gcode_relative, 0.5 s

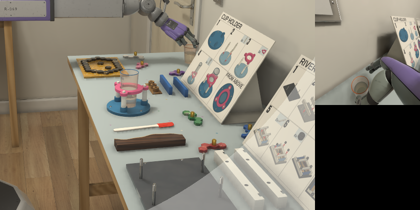R 924 238 96, 44 46 -77, 72 -69 0, 72, tips 15 4 122, 24 91 123, 7 91 123, -9 31 78, -18 33 70. Base. Camera 818 -1889 659, 0 93 -37, 100 2 4

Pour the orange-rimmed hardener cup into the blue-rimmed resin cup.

G91 G1 X10.1 Y10.8 Z-32.6 A0.3 B-0.1 C0.5 S72.6
